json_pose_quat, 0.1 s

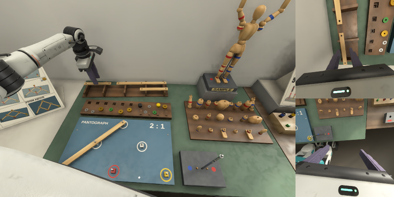R 280 -342 300, 0 0 -100, 0 -100 0, 128. L 590 462 87, 9 2 -100, -94 -32 -9, 38. Base. Head 16 50. Camera 145 21 565, 62 18 -76, 28 -96 0
{"right": {"position": [0.280, -0.342, 0.300], "rotation": [0.000, 1.000, 0.000, 0.000], "gripper": 0.128}, "left": {"position": [0.590, 0.462, 0.087], "rotation": [0.035, -0.811, 0.584, -0.031], "gripper": 0.038}, "base": [0.000, 0.000, 0.000], "head": [0.281, 0.868]}

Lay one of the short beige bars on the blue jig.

{"left": {"position": [0.600, 0.468, 0.069], "rotation": [0.046, -0.802, 0.595, -0.036]}}
